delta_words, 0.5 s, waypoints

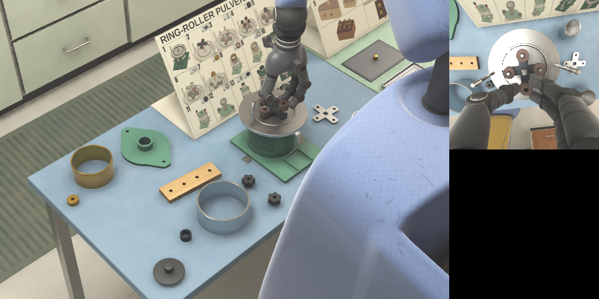R 162 1182 1337, 0 100 -1, 85 0 53, 15, tips 0 -18 177, 15 18 178, -15 21 178. Base. Camera 1360, 1 71 70, 100 -1 0

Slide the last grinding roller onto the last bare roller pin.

R down 10 away 1 tipaway 0 close 15t500510496i500493498m500490497 B500500500
